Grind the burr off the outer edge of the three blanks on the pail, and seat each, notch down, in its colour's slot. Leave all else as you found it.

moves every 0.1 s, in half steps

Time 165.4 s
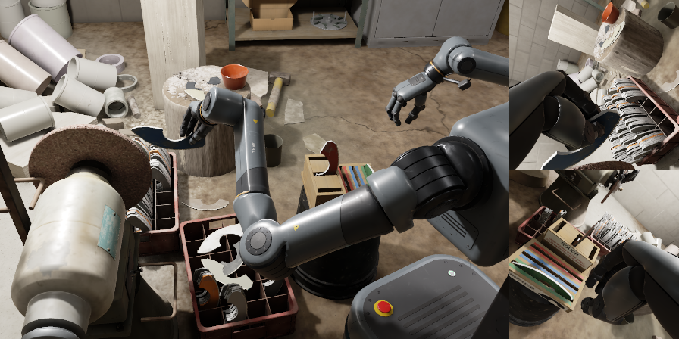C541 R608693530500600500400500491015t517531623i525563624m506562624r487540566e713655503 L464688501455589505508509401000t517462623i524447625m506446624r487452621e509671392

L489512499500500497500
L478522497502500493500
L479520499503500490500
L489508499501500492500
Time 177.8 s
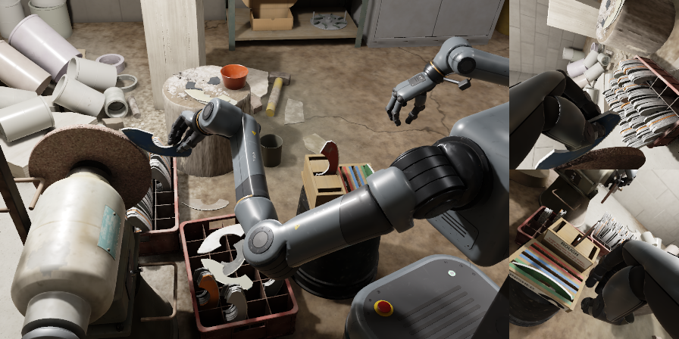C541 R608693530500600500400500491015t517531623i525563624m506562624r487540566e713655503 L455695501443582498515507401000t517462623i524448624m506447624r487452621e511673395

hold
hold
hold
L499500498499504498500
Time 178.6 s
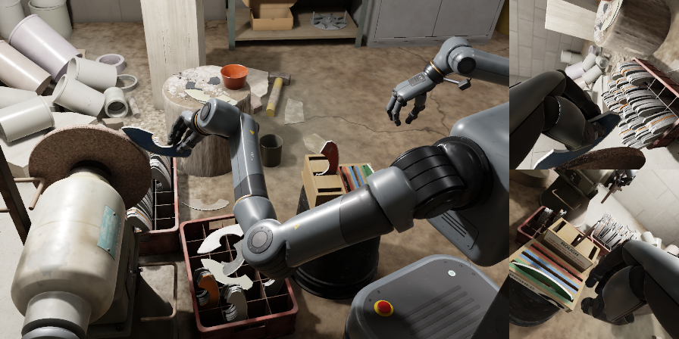C541 R608693530500600500400500491015t517531623i525563624m506562624r487540566e713655503 L455695501444583498512506401000t517462623i524448624m506447624r487452621e511673394

L497498500500500500500
hold
L499498498500500503500
L504498499499500506500
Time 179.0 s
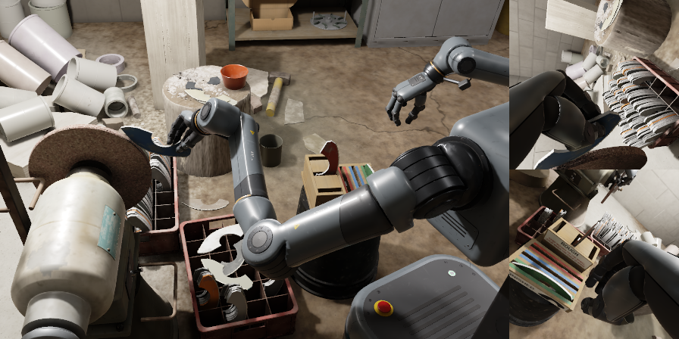C541 R608693530500600500400500491015t517531623i525563624m506562624r487540566e713655503 L455695501443582498512506401000t517462623i524448624m506447624r487452621e511672394

L508496501497500510500
L508494504488500507500
L505494503478498505500
L504492505471496502500
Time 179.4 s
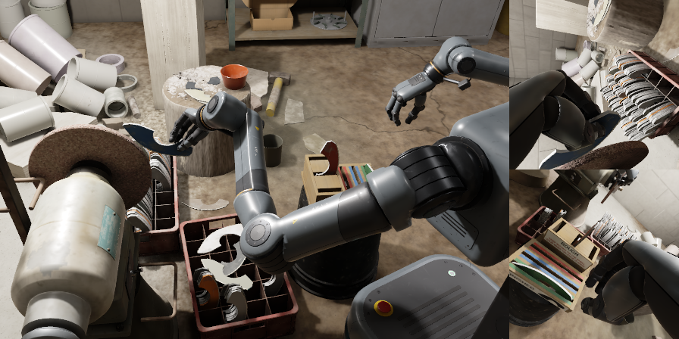C541 R608693530500600500400500491015t517531623i525563624m506562624r487540566e713655503 L456694501439579491512498401000t517462623i524448624m506446624r487452621e510671396

L502494506466496502500
L502492506466498502500
L504492505466498502500
L502496503465498504500
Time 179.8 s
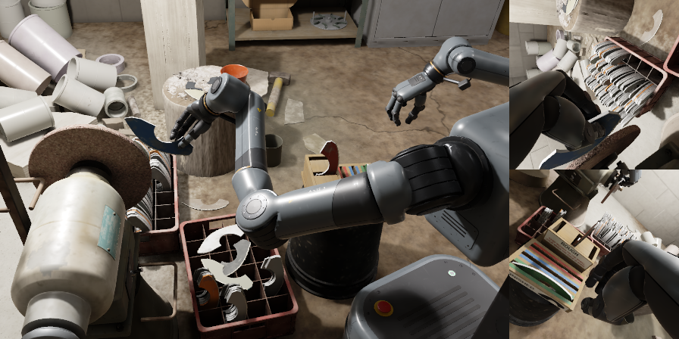C541 R608693530500600500400500491015t517531623i525563624m506562624r487540566e713655503 L457692501438571468515471405000t517462623i524448624m506446624r487452621e507666407

L500500503467500506500
L497504500466502509500
L493508495467506510500
L491512495469508512500
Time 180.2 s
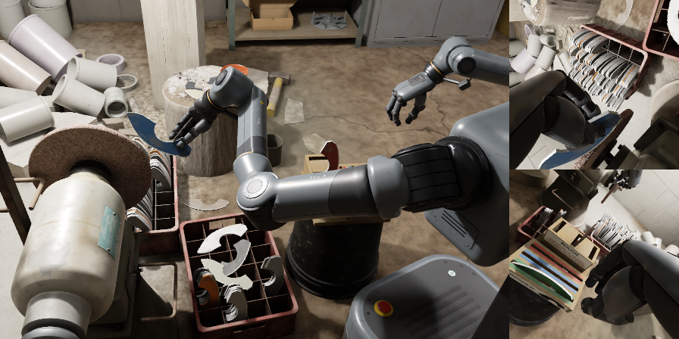C541 R608693530500600500400500491015t517531623i525563624m506562624r487540566e713655503 L455693500432557454515450415000t517462623i524448624m506446624r487452621e507663416

L491512495469508512500
L492512493467506513500
L492512493469506512500
L493510495473506511500
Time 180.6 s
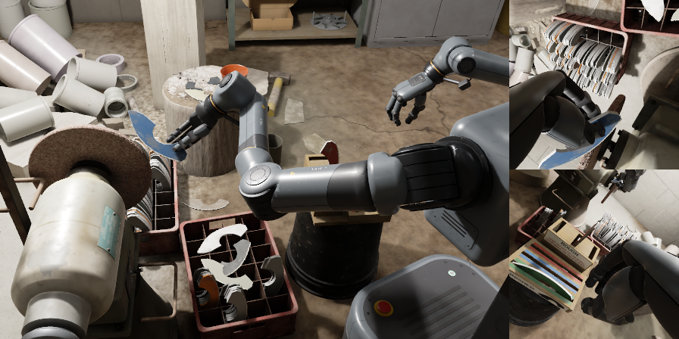C541 R608693530500600500400500491015t517531623i525563624m506562624r487540566e713655503 L453695499425538446517433428000t517462623i524448624m506446624r487452621e508662421

L495508497479506509500
hold
L499500498497500502500
hold
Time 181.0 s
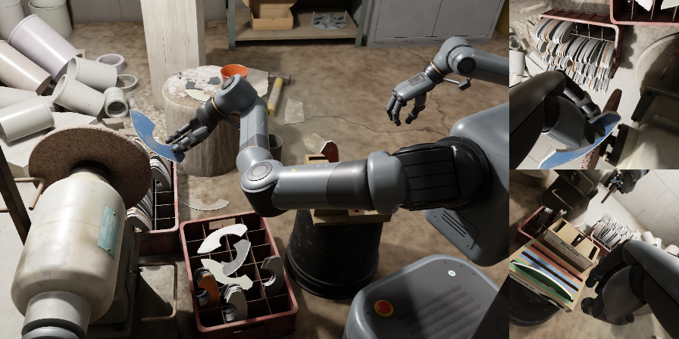C541 R608693530500600500400500491015t517531623i525563624m506562624r487540566e713655503 L452696498423532445519428433000t517462623i524448624m506446624r487452621e509661423

L500500500500500500500
hold
hold
Lt507469485
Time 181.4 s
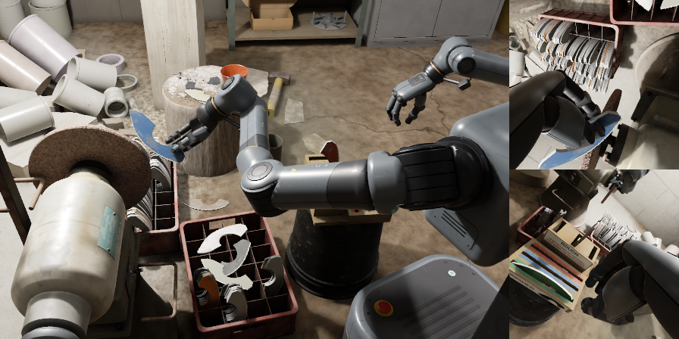C541 R608693530500600500400500491015t517531623i525563624m506562624r487540566e713655503 L452696498423532445518428433000t517462623i524448624m506446624r487452621e509661423

hold
hold
hold
hold
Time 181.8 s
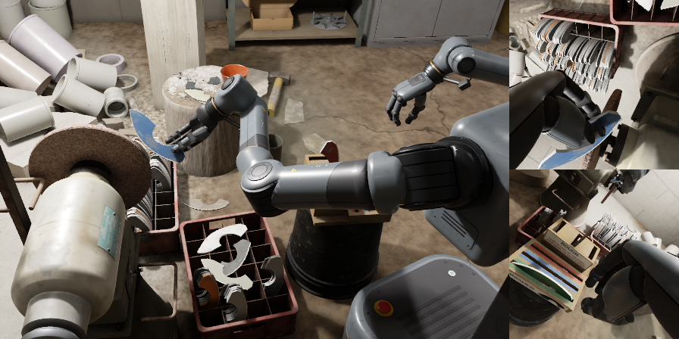C541 R608693530500600500400500491015t517531623i525563624m506562624r487540566e713655503 L452696498423532445518428433000t517462623i524448624m506446624r487452621e509661423

L495506497500498503500
L488512494500496503500
L488510494500496500500
L492504496502496499500
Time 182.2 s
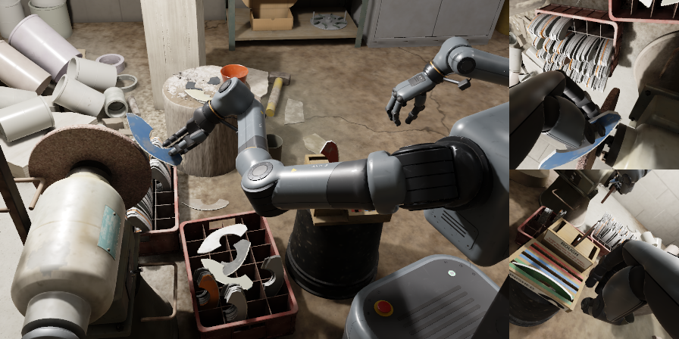C541 R608693530500600500400500491015t517531623i525563624m506562624r487540566e713655503 L450697497424531443521428433000t517462623i524448624m506446624r487452621e509662424

L496500498502496499500
L497500500500496497500
hold
hold
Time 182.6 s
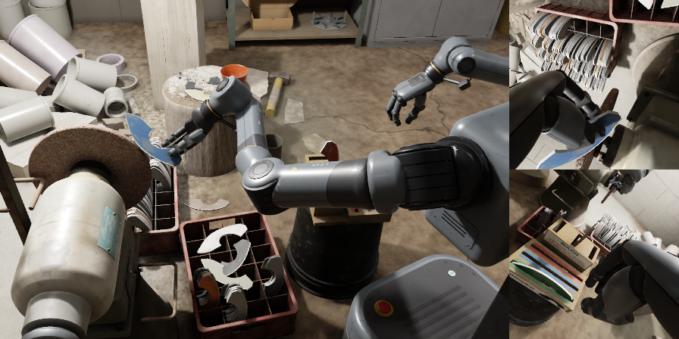C541 R608693530500600500400500491015t517531623i525563624m506562624r487540566e713655503 L450698497426533441521428434000t517462623i524448624m506447624r487452621e510661425

hold
hold
hold
hold
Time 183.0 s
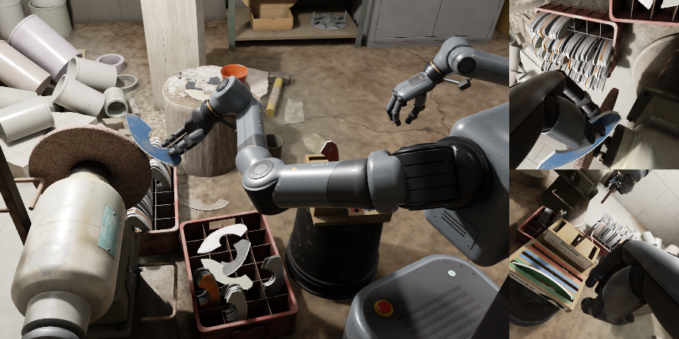C541 R608693530500600500400500491015t517531623i525563624m506562624r487540566e713655503 L450698497426533441521428434000t517462623i524448624m506447624r487452621e510661425

hold
hold
hold
hold
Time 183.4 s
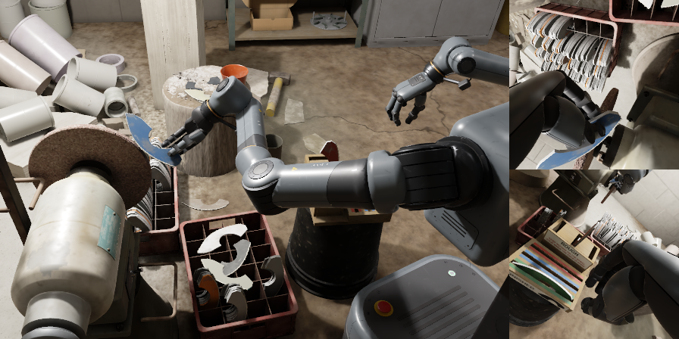C541 R608693530500600500400500491015t517531623i525563624m506562624r487540566e713655503 L450698497426533441521428434000t517462623i524448624m506447624r487452621e510661425

hold
hold
L500498500500500497500
hold
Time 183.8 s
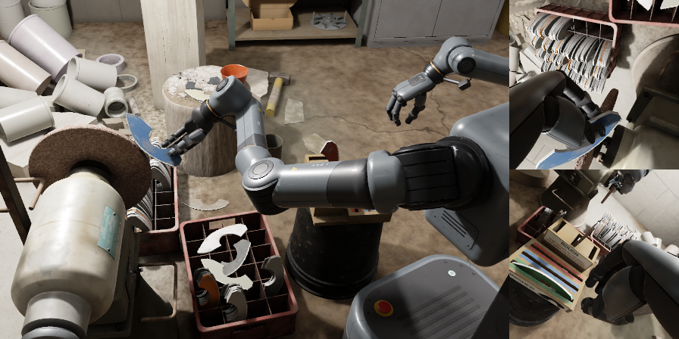C541 R608693530500600500400500491015t517531623i525563624m506562624r487540566e713655503 L450697497426533441520428434000t517462623i524448624m506447624r487452621e510661425

hold
hold
hold
hold
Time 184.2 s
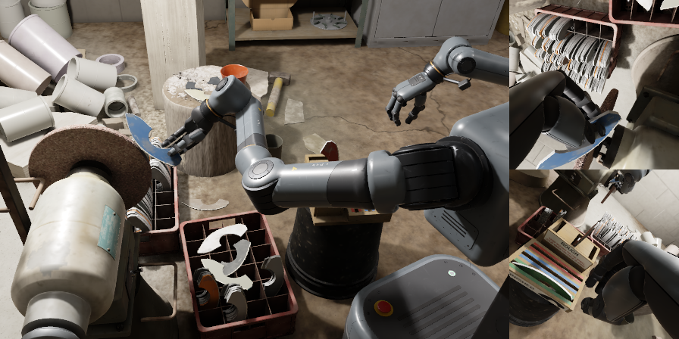C541 R608693530500600500400500491015t517531623i525563624m506562624r487540566e713655503 L450697497426534441520428434000t517463623i524448624m506447624r487452621e510661425

hold
hold
hold
hold
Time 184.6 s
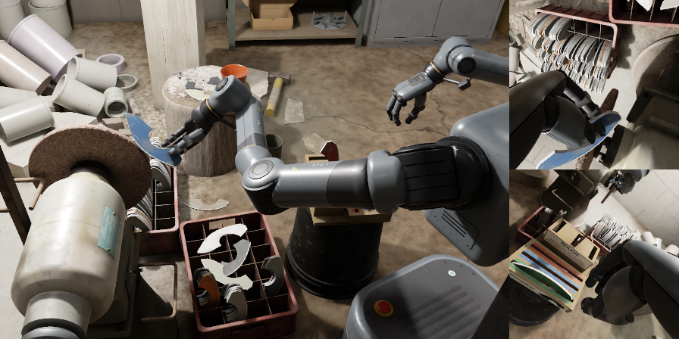C541 R608693530500600500400500491015t517531623i525563624m506562624r487540566e713655503 L450697497426534441520428434000t517463623i524448624m506447624r487452621e510661425

hold
L500500500
hold
hold
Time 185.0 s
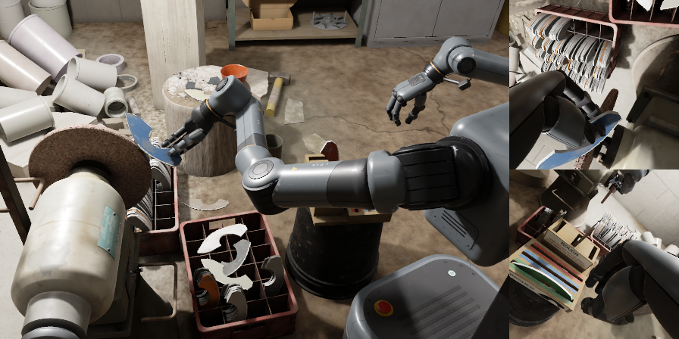C541 R608693530500600500400500491015t517531623i525563624m506562624r487540566e713655503 L450698497426534441520428434000t517463623i524448624m506447624r487452621e510661425

hold
hold
hold
hold
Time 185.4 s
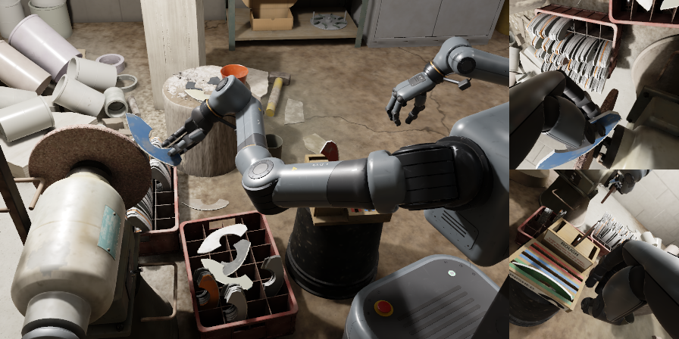C541 R608693530500600500400500491015t517531623i525563624m506562624r487540566e713655503 L450698497426534441520428434000t517463623i524448624m506447624r487452621e510661425

hold
hold
hold
hold
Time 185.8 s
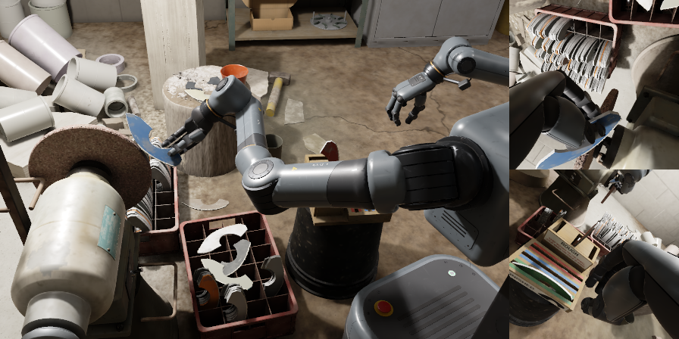C541 R608693530500600500400500491015t517531623i525563624m506562624r487540566e713655503 L450698497426534441520428434000t517463623i524448624m506447624r487452621e510661425

hold
hold
hold
hold
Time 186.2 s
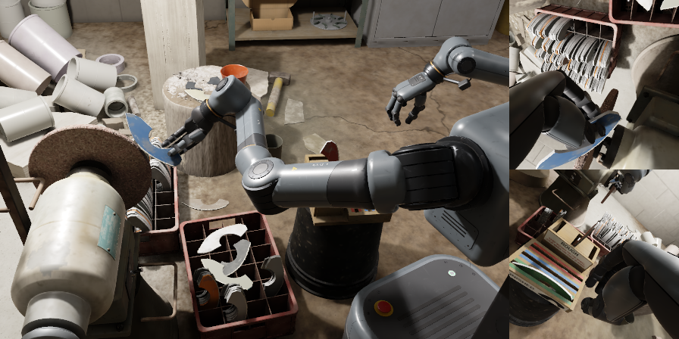C541 R608693530500600500400500491015t517531623i525563624m506562624r487540566e713655503 L450698497426534441520428434000t517463623i524448624m506447624r487452621e510661425

hold
L500500500497498500500
hold
hold
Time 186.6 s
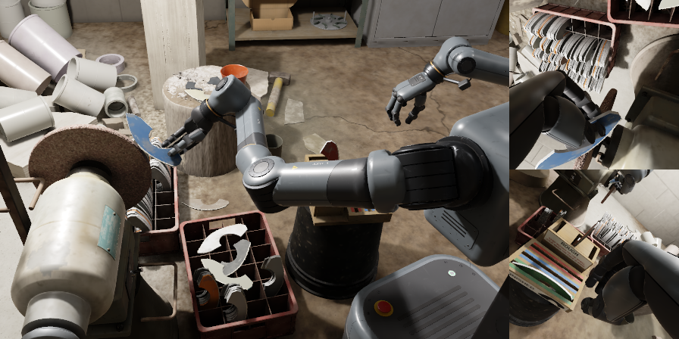C541 R608693530500600500400500491015t517531623i525563624m506562624r487540566e713655503 L450698497427533440520427435000t518463623i524448624m506447624r487452621e510661426

hold
hold
hold
hold
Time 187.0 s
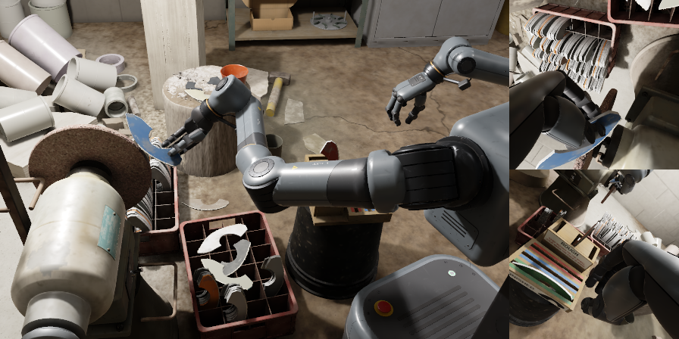C541 R608693530500600500400500491015t517531623i525563624m506562624r487540566e713655503 L450698497427533440520427435000t517463623i524448624m506447624r487452621e510661426

hold
hold
hold
hold
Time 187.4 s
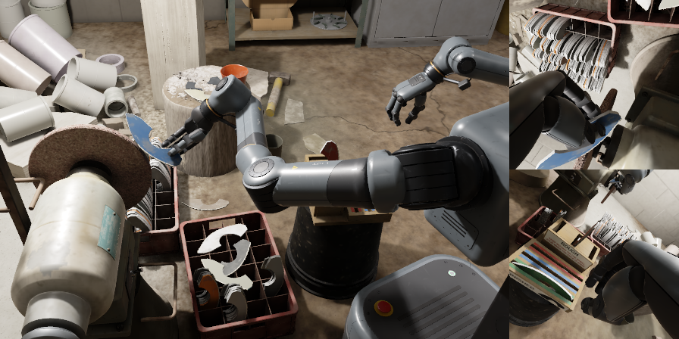C541 R608693530500600500400500491015t517531623i525563624m506562624r487540566e713655503 L450698497427533440520427435000t518463623i524448624m506447624r487452621e510661426

Lt505469485
hold
hold
hold
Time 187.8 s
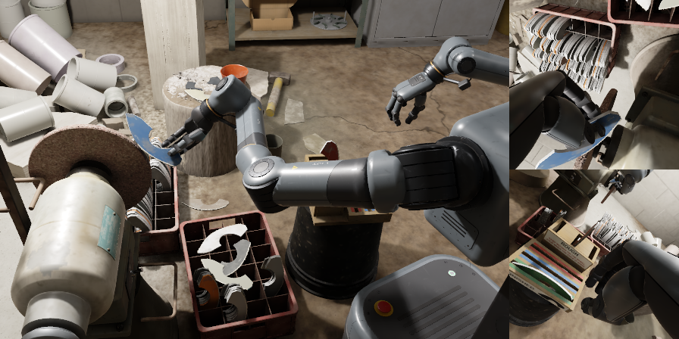C541 R608693530500600500400500491015t517531623i525563624m506562624r487540566e713655503 L450698497427533440520427435000t517463623i524448624m506447624r487452621e510661426

L497498502500498500500
L494498505498496501500
L492498509
L493498508500500503500
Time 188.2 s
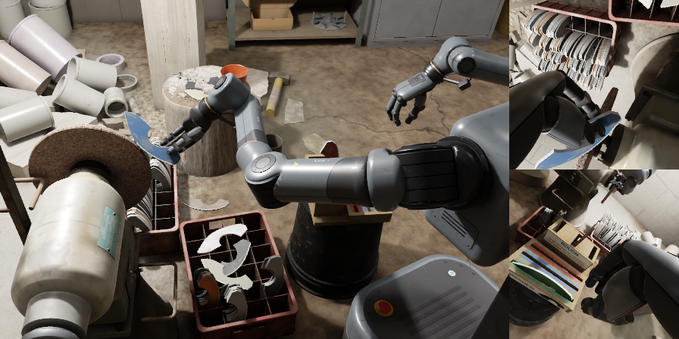C541 R608693530500600500400500491015t517531623i525563624m506562624r487540566e713655503 L449697498428532439522427436000t517463623i524448624m506447624r487452621e511660428

L495498504500500503500
hold
hold
L499500498
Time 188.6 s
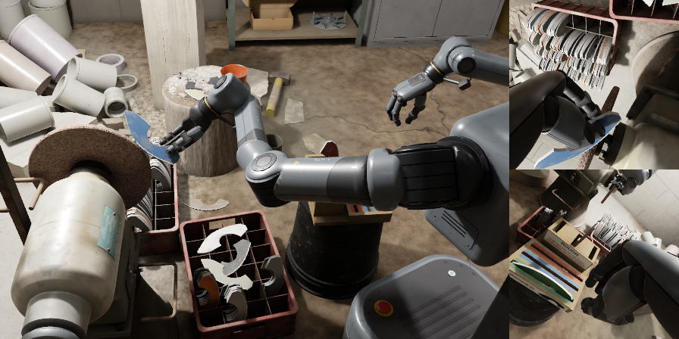C541 R608693530500600500400500491015t517531623i525563624m506562624r487540566e713655503 L449697499427531439523427436000t517462623i524448624m506447624r487452621e511660429

hold
hold
hold
hold
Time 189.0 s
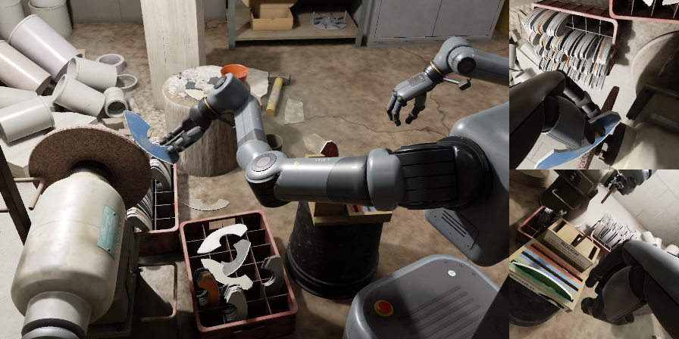C541 R608693530500600500400500491015t517531623i525563624m506562624r487540566e713655503 L448697499427531439523427436000t517462623i524448624m506446624r487452621e511660429

hold
hold
hold
hold
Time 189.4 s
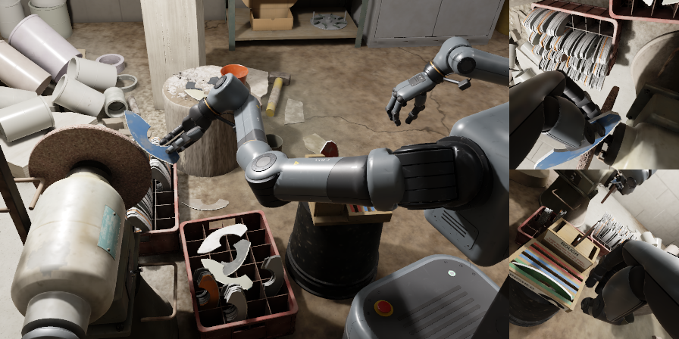C541 R608693530500600500400500491015t517531623i525563624m506562624r487540566e713655503 L448697499427531439523427436000t517463623i524448624m506446624r487452621e511660429

L498500501
L498500501503498500500
L498500501
hold
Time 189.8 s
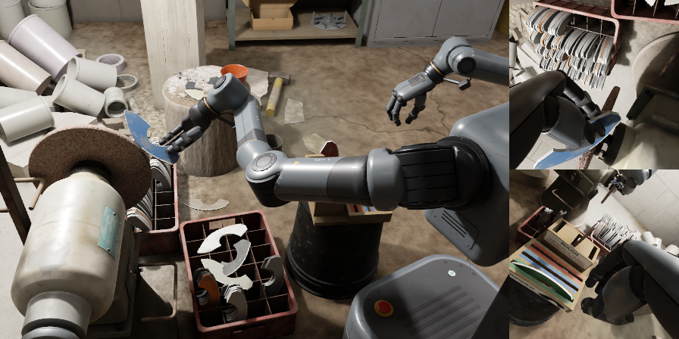C541 R608693530500600500400500491015t517531623i525563624m506562624r487540566e713655503 L448697499428532439523428435000t517462623i524448624m506447624r487452621e511660429

hold
hold
hold
L502500499
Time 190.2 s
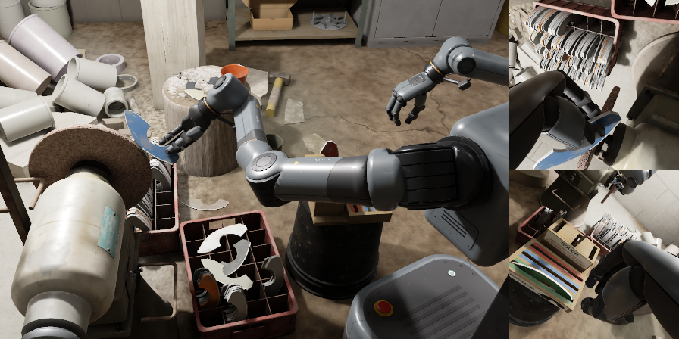C541 R608693530500600500400500491015t517531623i525563624m506562624r487540566e713655503 L448697499428532439523428435000t517462623i524448624m506447624r487452621e511660429

hold
hold
hold
hold
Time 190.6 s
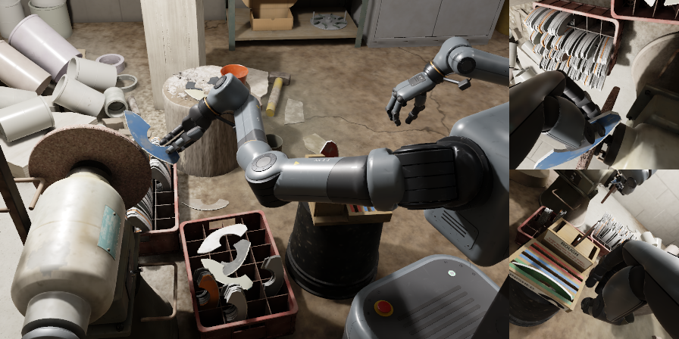C541 R608693530500600500400500491015t517531623i525563624m506562624r487540566e713655503 L448697499428532439523428435000t517462623i524448624m506447624r487452621e511660429

hold
hold
hold
hold
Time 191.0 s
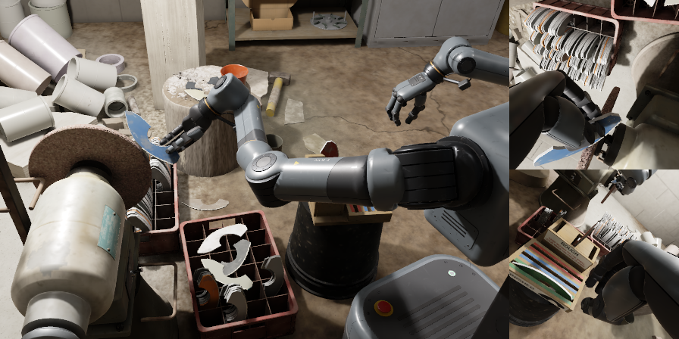C541 R608693530500600500400500491015t517531623i525563624m506562624r487540566e713655503 L448697499427532439523428435000t517463623i524448624m506446624r487452621e511660429

hold
L503498500500502503500
L506496501501506507500
L502500499497512512500
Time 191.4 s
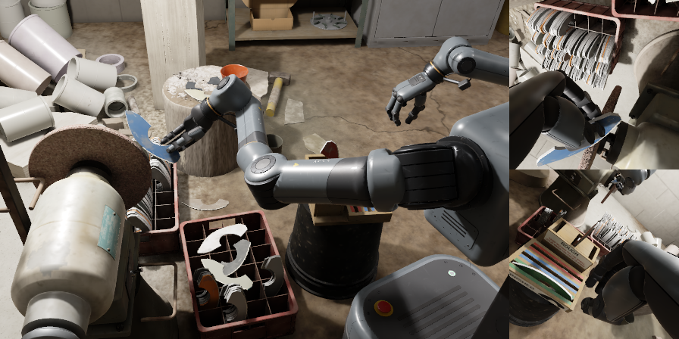C541 R608693530500600500400500491015t517531623i525563624m506562624r487540566e713655503 L449697499426530440524428435000t516463623i524448624m506446624r487452621e511661428

L494504499492516519500
L487510500491518525500
L483510498491520527500
L482510496490520526500
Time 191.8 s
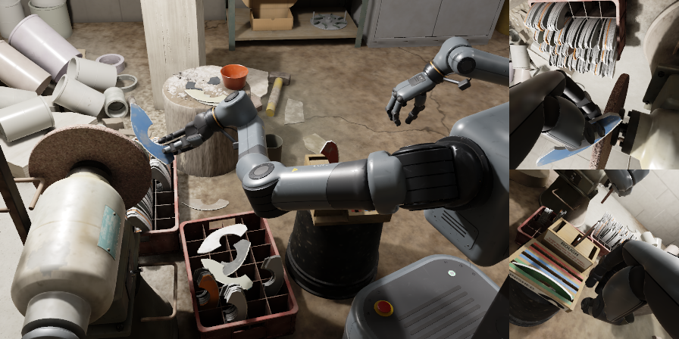C541 R608693530500600500400500491015t517531623i525563624m506562624r487540566e713655503 L446698499415513449527429435000t516463623i524448624m506446624r487452621e510662423

L483508498491516520500
L488506497496508511500t507469485
L492504496
L496502498502498499500
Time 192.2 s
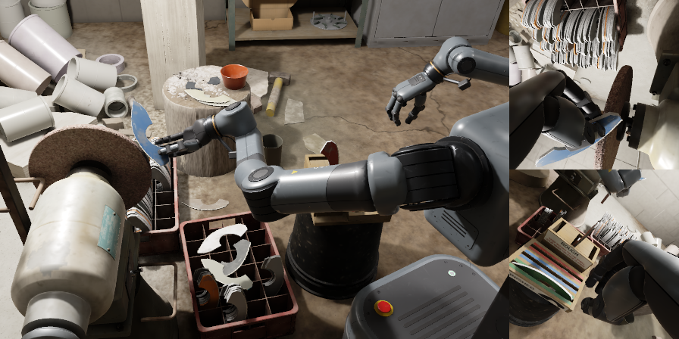C541 R608693530500600500400500491015t517531623i525563624m506562624r487540566e713655503 L443699499411503455529429436000t517463623i524448624m506446624r487452621e509663421

L497500500502496496500
hold
hold
hold
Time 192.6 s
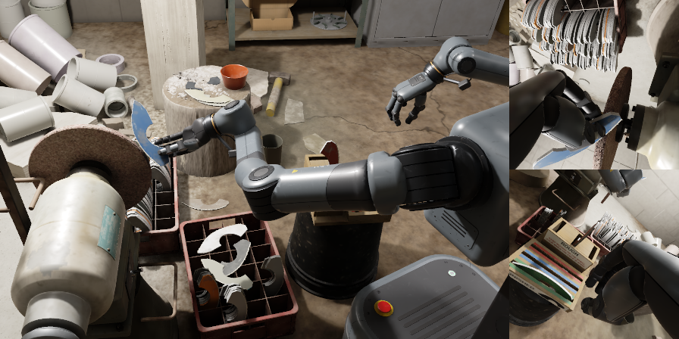C541 R608693530500600500400500491015t517531623i525563624m506562624r487540566e713655503 L443699499411505454529429436000t517463623i524448624m506447624r487452621e509663422

hold
hold
hold
hold
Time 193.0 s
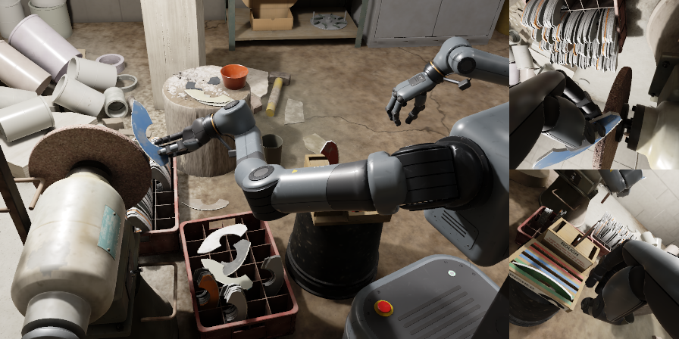C541 R608693530500600500400500491015t517531623i525563624m506562624r487540566e713655503 L443699499411505454529429436000t517463623i524448624m506447624r487452621e509663422

L499500498
hold
hold
L499498498
